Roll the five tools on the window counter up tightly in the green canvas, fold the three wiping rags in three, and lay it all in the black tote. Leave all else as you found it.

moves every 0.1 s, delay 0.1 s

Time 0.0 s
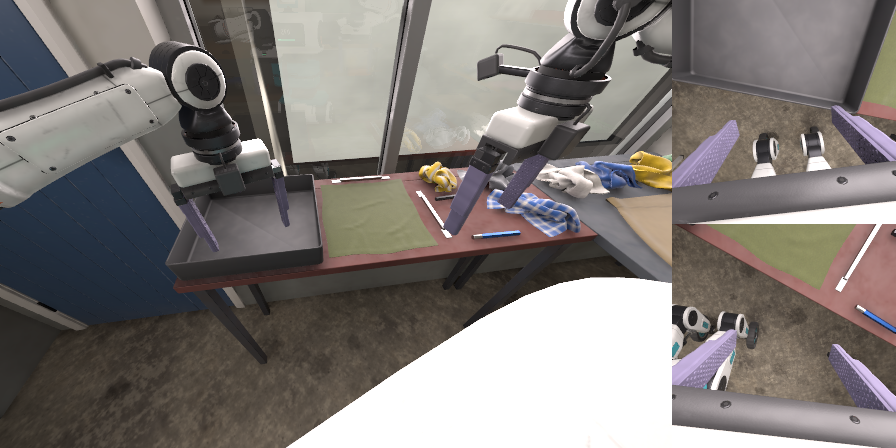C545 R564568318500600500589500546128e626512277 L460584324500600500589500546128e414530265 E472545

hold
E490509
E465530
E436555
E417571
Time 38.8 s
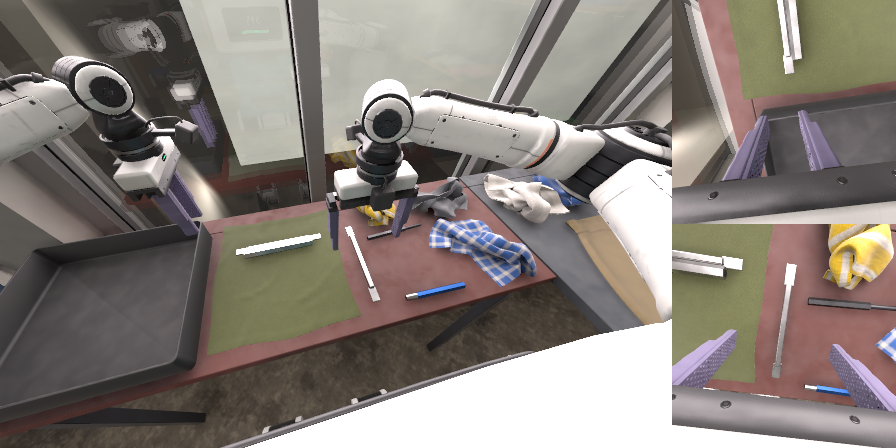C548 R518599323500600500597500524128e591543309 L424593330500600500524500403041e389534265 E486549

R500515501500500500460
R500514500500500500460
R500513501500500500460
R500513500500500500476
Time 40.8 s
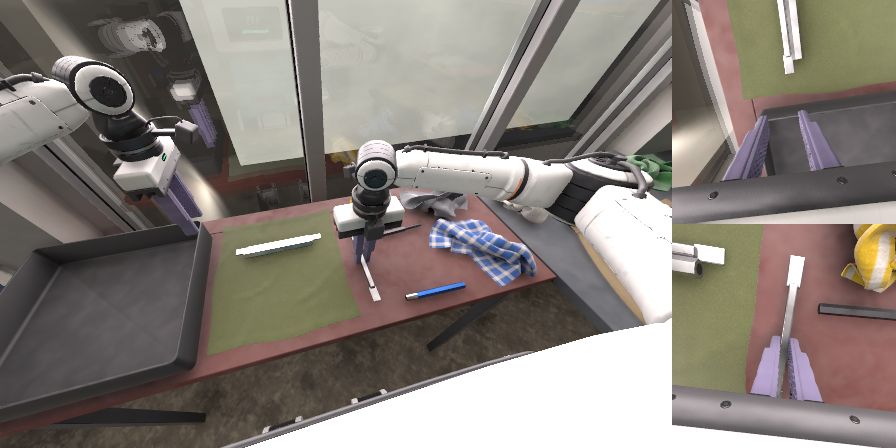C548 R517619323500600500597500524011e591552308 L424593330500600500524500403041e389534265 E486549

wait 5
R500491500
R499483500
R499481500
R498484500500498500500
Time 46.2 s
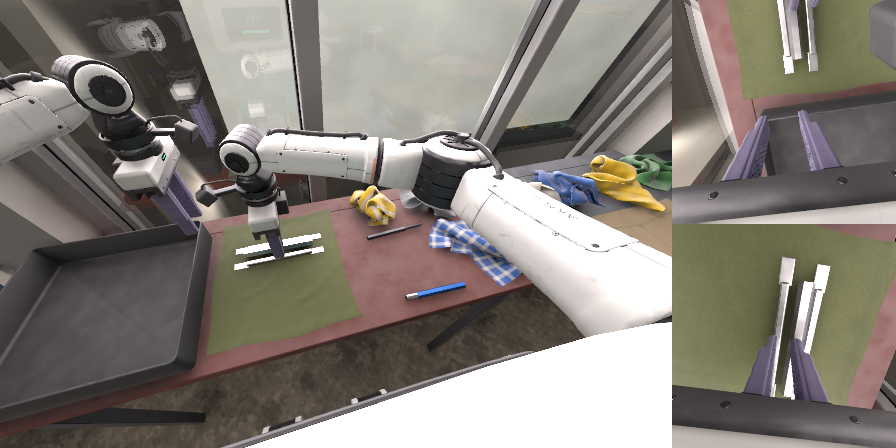C548 R467614327500600500476500597020e540547312 L424593330500600500524500403041e389534265 E486549

R504488500500500500508
R506480501
R507475502
R506482501
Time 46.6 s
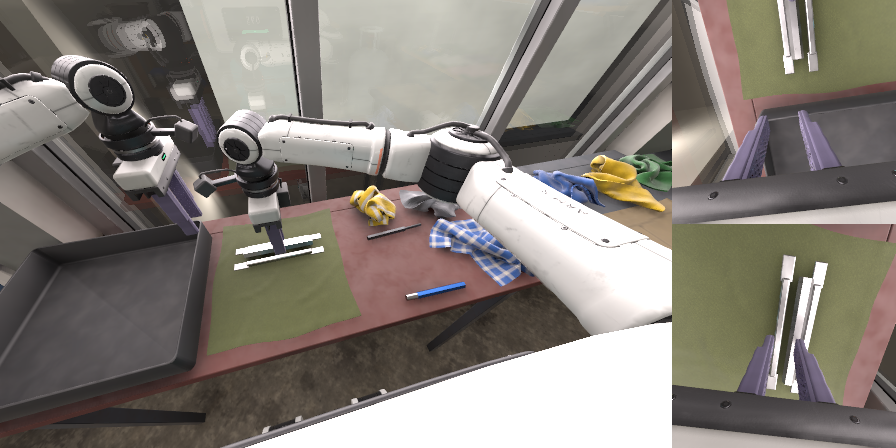C548 R469607327500600500476500597028e542545313 L424593330500600500524500403041e389534265 E486549

hold
hold
hold
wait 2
R518496504500499500500e519495504
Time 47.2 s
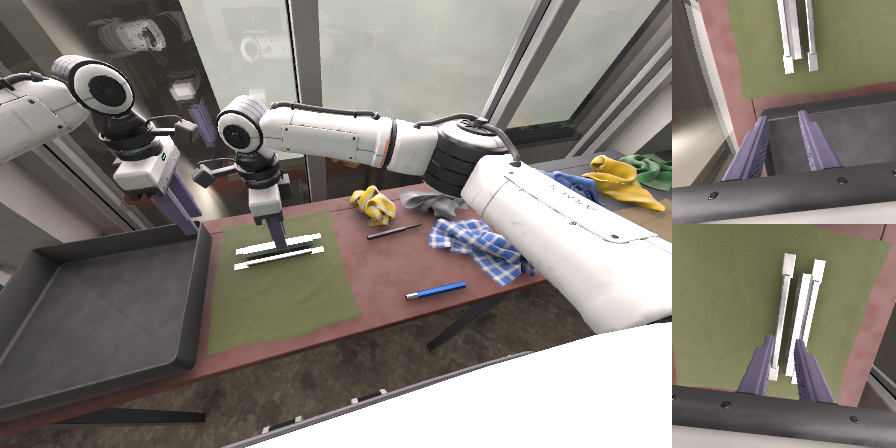C548 R470604327500600500476500597028e543543313 L424593330500600500524500403041e389534265 E486549

R536492508500498500500
R543491509
R541493508500498500500
R540494508
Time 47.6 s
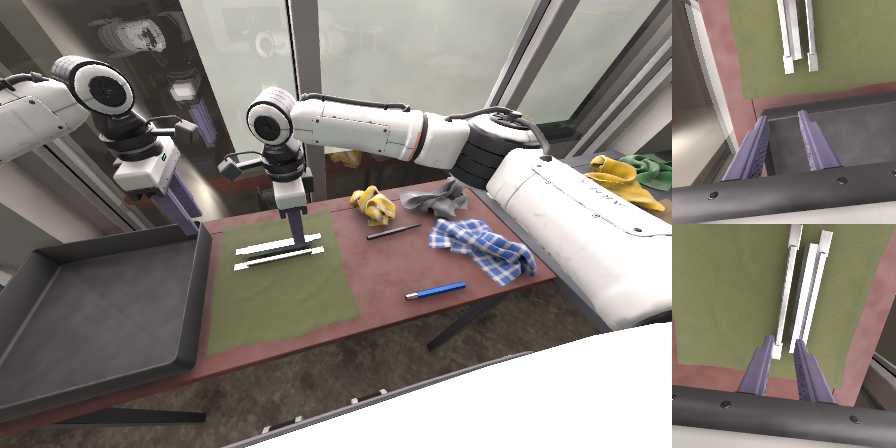C548 R482602330500600500475500597028e556541315 L424593330500600500524500403041e388534265 E486549

R539495508499498500500
R539497509
R539499509500499499500e535495495
R540500510500499499500e532495494
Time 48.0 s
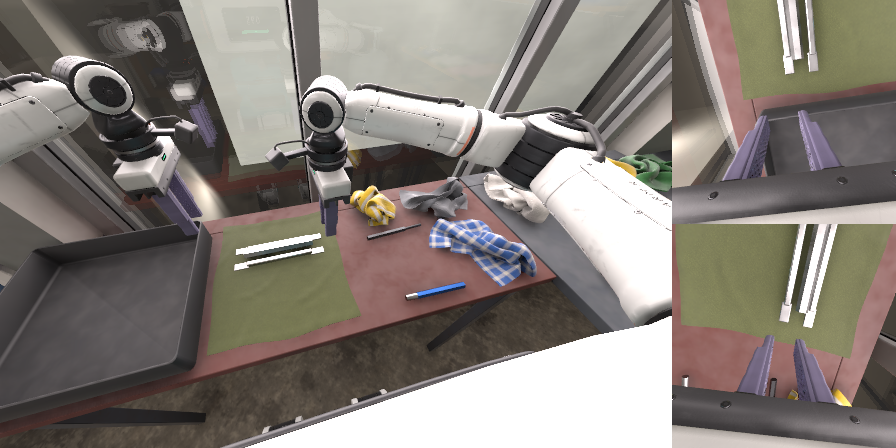C548 R500600333499600500472500596028e572541315 L424593330500600500524500403041e389534265 E486549

R540500510
R541502511
R542503511
R540504511
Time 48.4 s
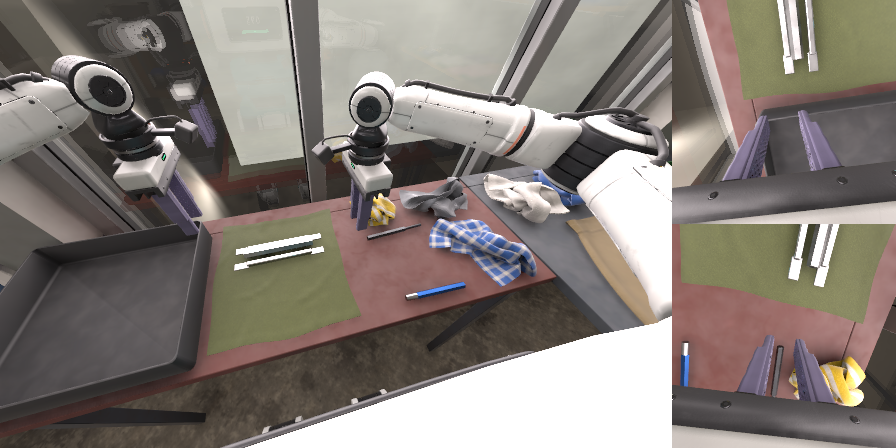C548 R517600337500600500471500596028e588541311 L424593330500600500524500403041e389534265 E486549

R536505510
R530506508
R524508507
R518512505
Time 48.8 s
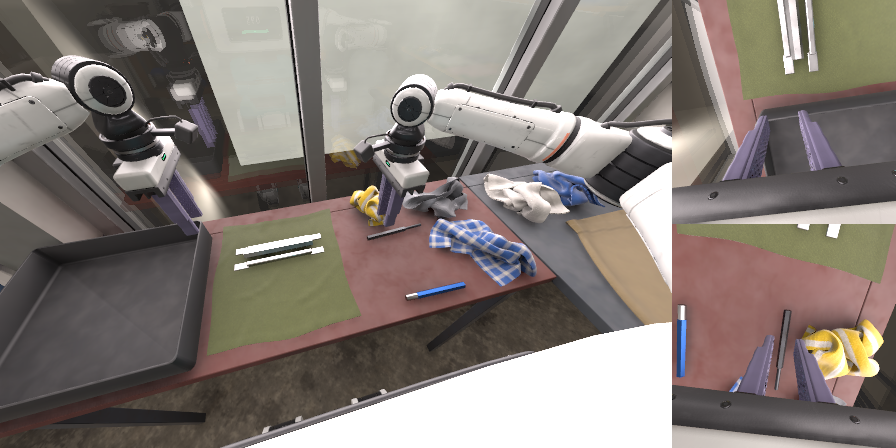C548 R533602342500600500471500596028e599542305 L424593330500600500524500403041e389534265 E486549

R514516504
R509519504
R506521503
R503519501
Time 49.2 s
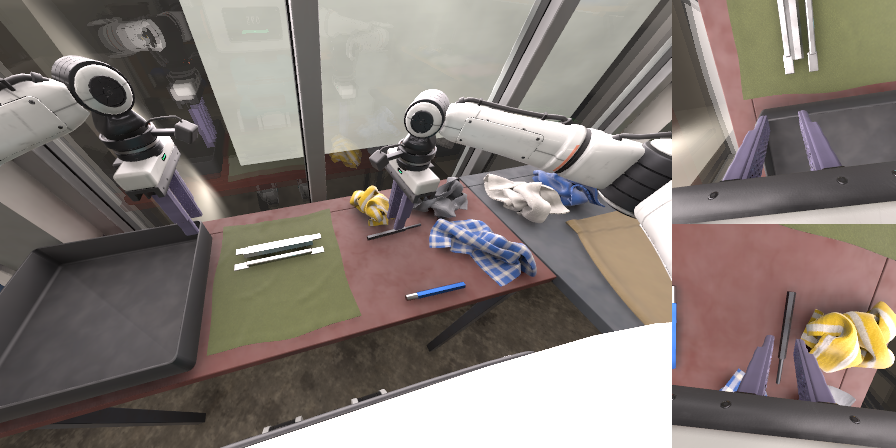C548 R540609344500600500471500596028e603544303 L424593330500600500524500403041e389534265 E486549

R501515500
R500512500e500501500
R499511500
R499509500
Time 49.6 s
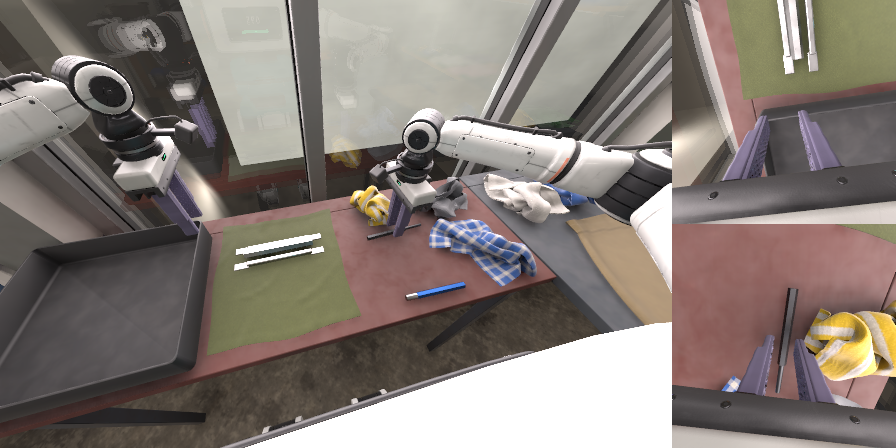C548 R541616344500600500471500596028e603546302 L424593330500600500524500403041e389534265 E486549

R500506500
hold
hold
R500500500500500500472
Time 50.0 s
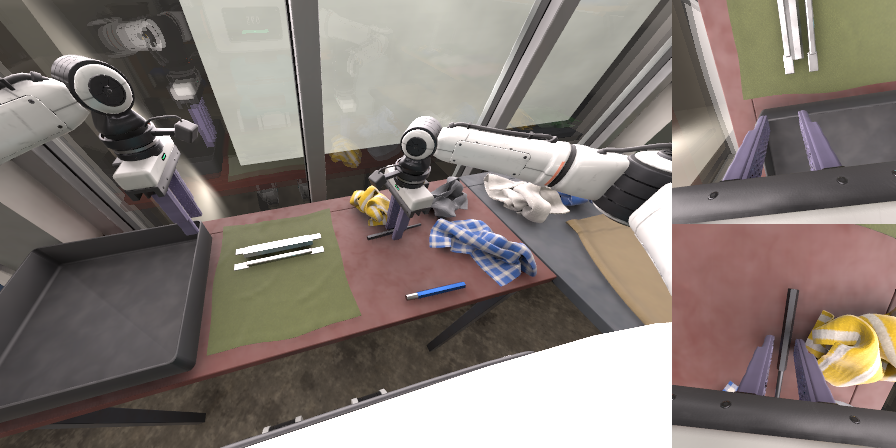C548 R541619344500600500471500596028e603547302 L424593330500600500524500403041e389534265 E486549

hold
hold
hold
hold
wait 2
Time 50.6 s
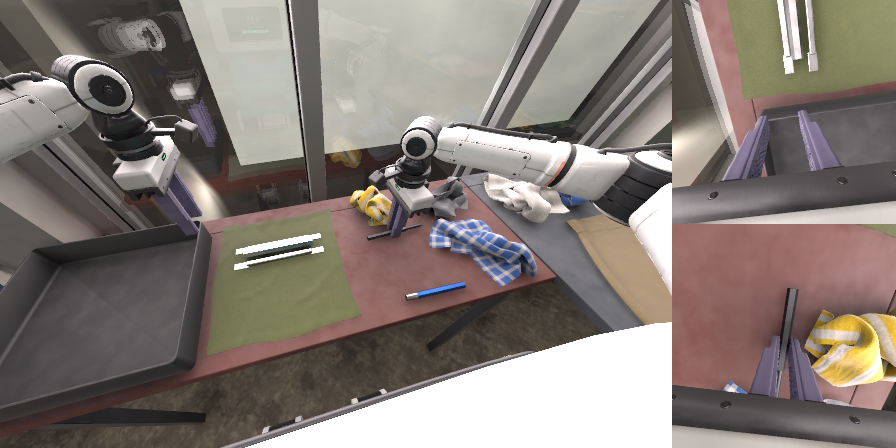C548 R541619344500600500471500596013e603547302 L424593330500600500524500403041e389534265 E486549

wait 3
R499491500
R499483499
R498480498
R497483497
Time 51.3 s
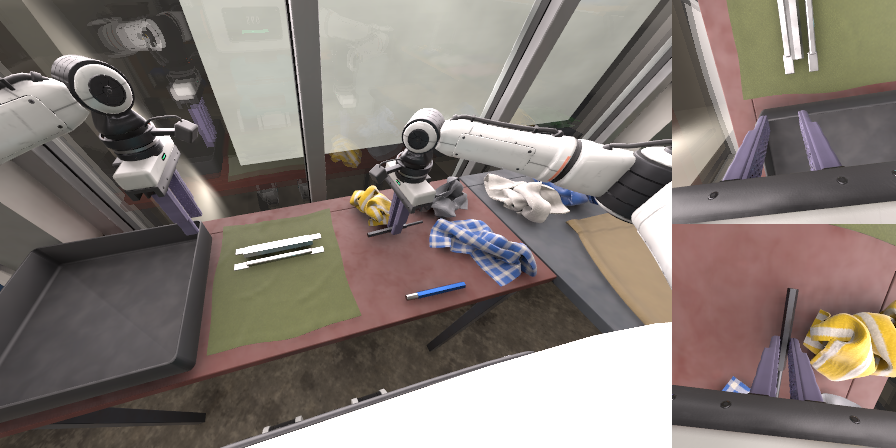C548 R540614344500600500471500596013e603546302 L424593330500600500524500403041e389534265 E486549

R492486494500501500500
R485488492
R477489488500501500500
R470491485500502500500
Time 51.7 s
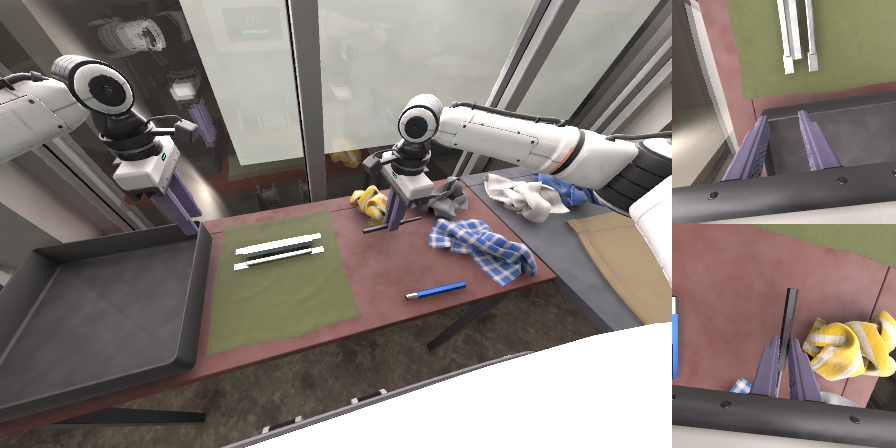C548 R535608341500600500472500596013e602544303 L424593330500600500524500403041e389534265 E486549

R464492482
R460493482499501500500e474496513
R460495483499502500500
R461497484
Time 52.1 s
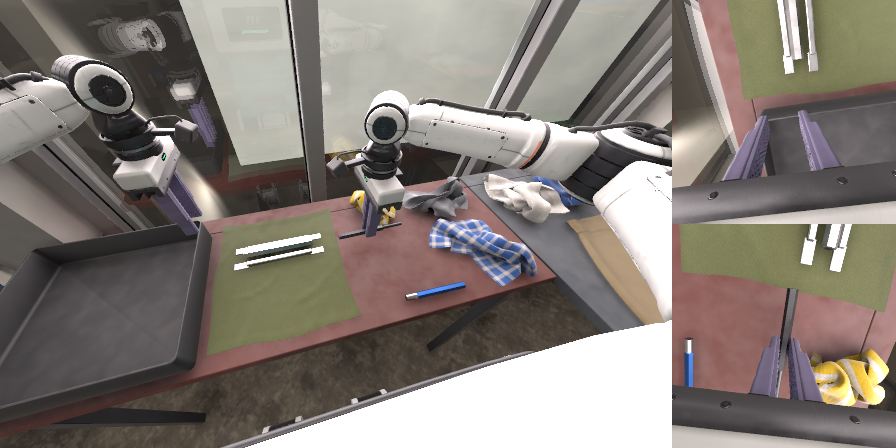C548 R519605333500600500475500597013e592543309 L424593330500600500524500403041e389534265 E486549

R463499485500501501500
R463500486
R462501486
R460501486
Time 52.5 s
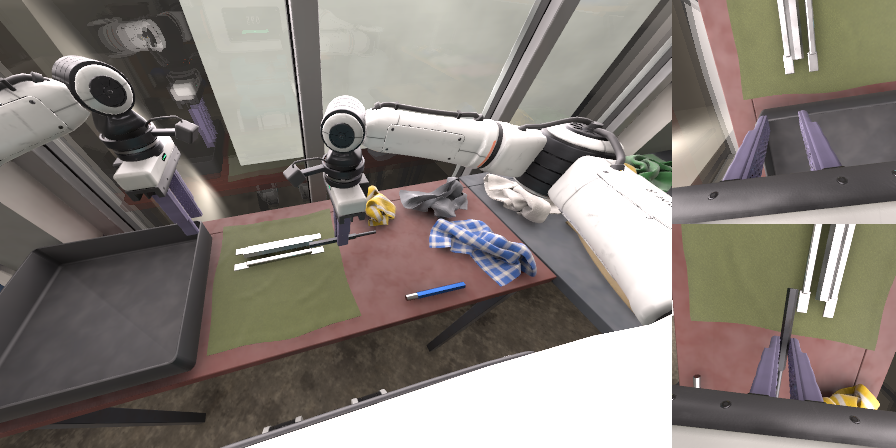C548 R503605327500600500476500597013e578544313 L424593330500600500524500403041e389534265 E486549

R460501486
R461502487
R464502488e467499500
R467503489e468497499
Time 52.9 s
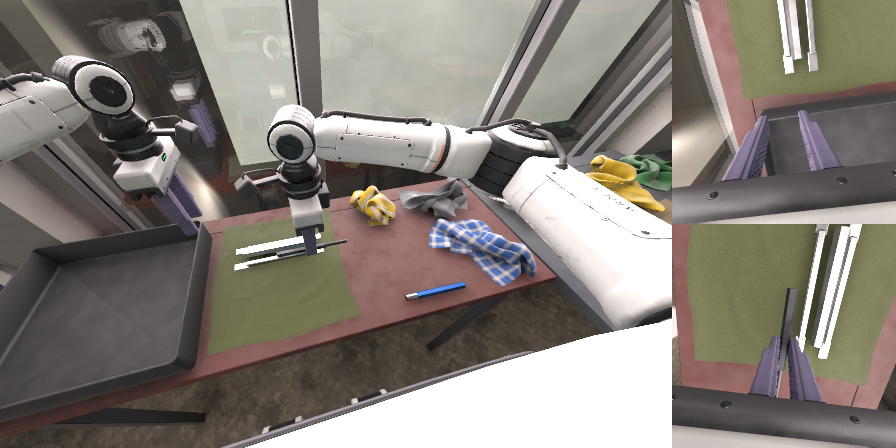C548 R485606321500600499476501597013e562545315 L424593330500600500524500403041e389534265 E486549

R471503491
R476504493
R481507495
R485512496
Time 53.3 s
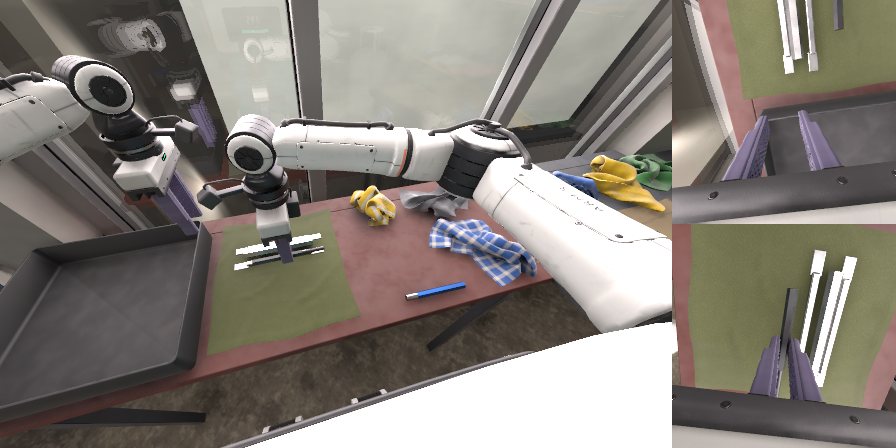C548 R473607318500600500476500597013e549544314 L424593330500600500524500403041e389534265 E486549

R488515497
R492516498
R496514500
R499512500
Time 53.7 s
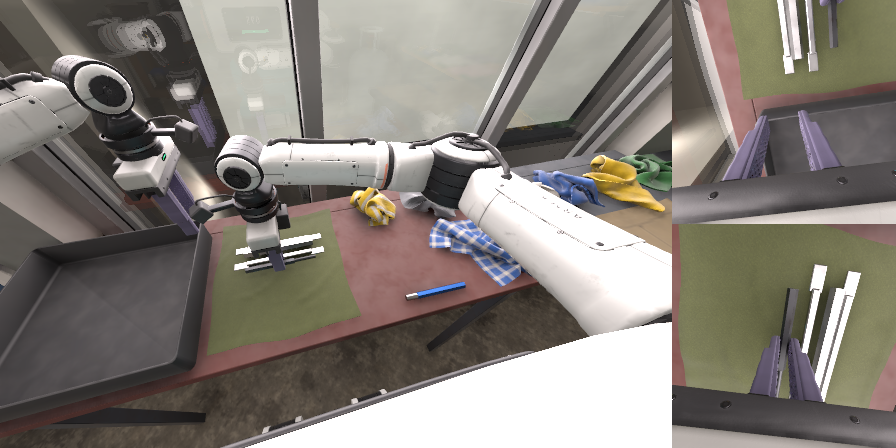C548 R469614316500600500476500597013e544548313 L424593330500600500524500403041e389534265 E486549

R500509501
R500506502
R499502503
R499500505
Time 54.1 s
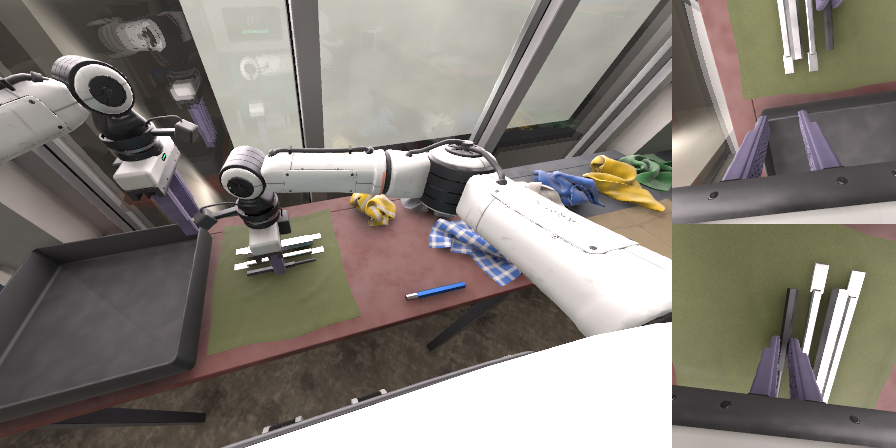C548 R468618317500600500476500597013e544550312 L424593330500600500524500403041e389534265 E486549

R498499507
R498500507
R498500506501500500500
R499499505
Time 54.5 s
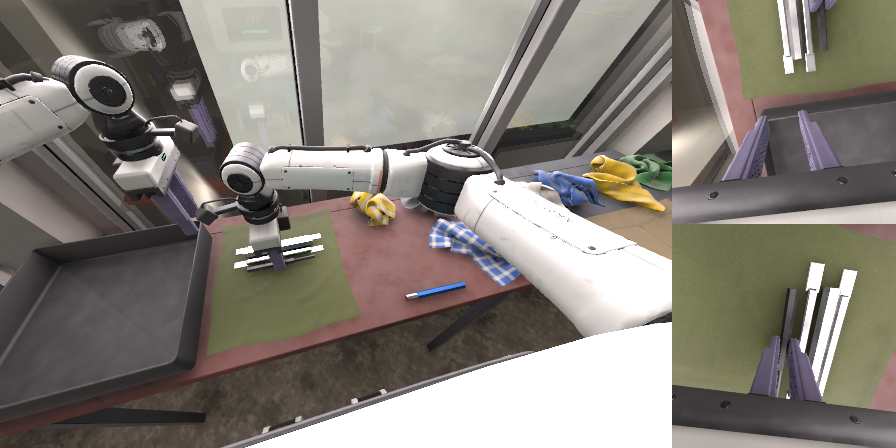C548 R468618320500600500476500597013e543550312 L424593330500600500524500403041e389534265 E486549

R499499503
hold
R500496499
R500492498
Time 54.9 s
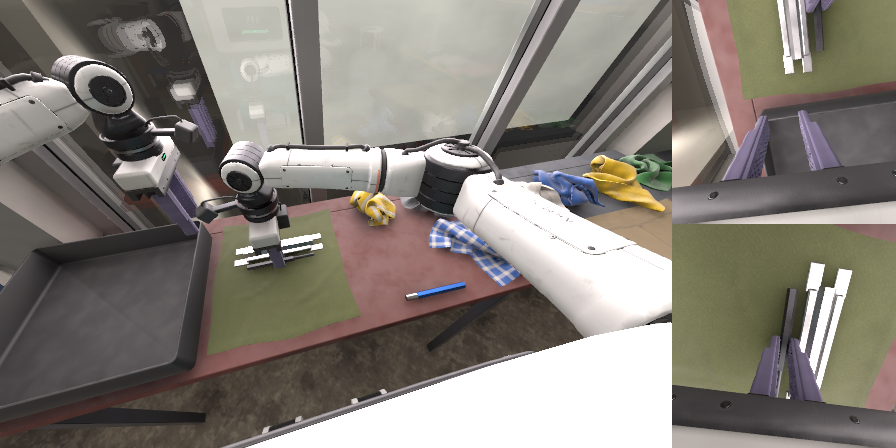C548 R467618321500600500476500597013e542550312 L424593330500600500524500403041e389534265 E486549

R500489498
R500488500
R498490505
R497494509
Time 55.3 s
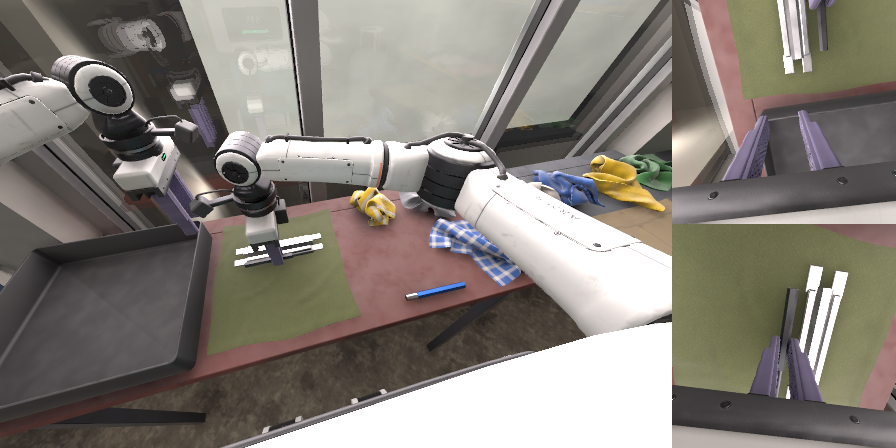C548 R467613321500600500476500597013e542548313 L424593330500600500524500403041e389534265 E486549

R496496511
R496497513
R497500510
R498503506
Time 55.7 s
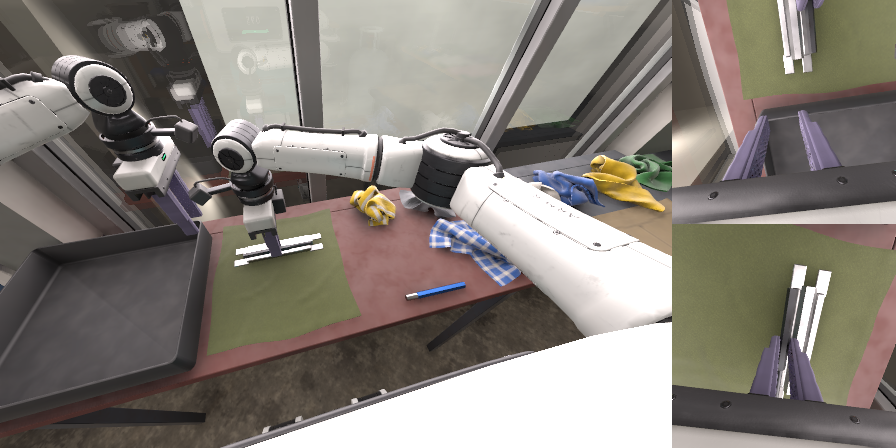C548 R466612326500600500476500597013e540546312 L424593330500600500524500403041e389534265 E486549

R499505503
R500507502
R500505501
hold
